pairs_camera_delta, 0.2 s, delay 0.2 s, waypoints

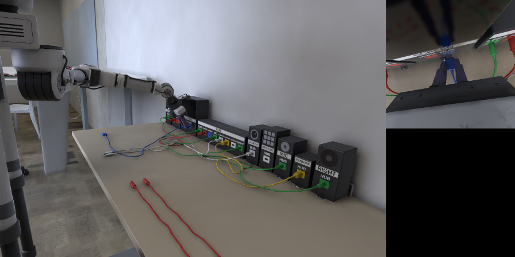R -45 -18 1337, 40 78 48, 53 23 -81, 20. Base. Camera 380, 4 -97 -25

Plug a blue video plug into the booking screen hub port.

position x=+5 y=-1 z=+3 rotation rx=+0.5 ry=-0.9 rz=-0.5 grip=-20 | base forward=+0 left=+0 turn_left=+0.0
